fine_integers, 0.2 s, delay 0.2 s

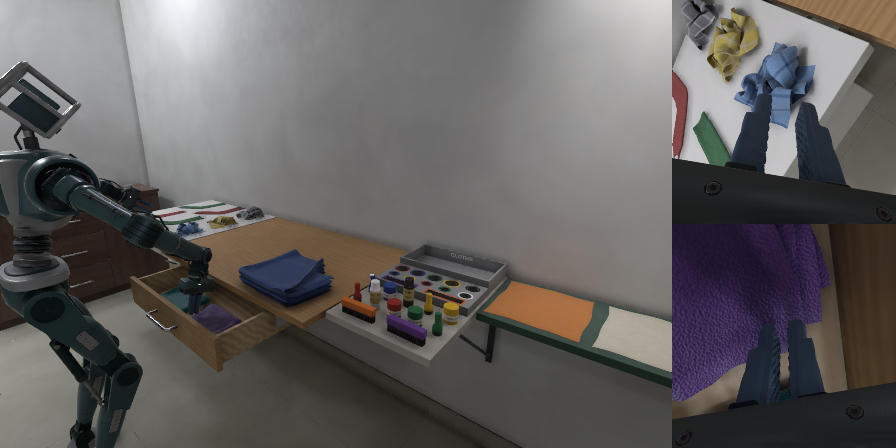R 313 -375 740, -26 0 -97, -97 0 26, 8. L 456 270 992, 79 -19 -58, -61 -28 -74, 20. Base. Camera -189 -1526 1403, 71 64 -29, 66 -75 -1
31259,-37517,73954,20800,-20891,-2767,833,45612,27041,99226,-19186,15726,-11541,1993,0,0,0

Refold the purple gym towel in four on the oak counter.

31257,-37525,73231,20801,-20891,-2765,916,45598,27014,99252,-19186,15726,-11541,1993,0,0,0
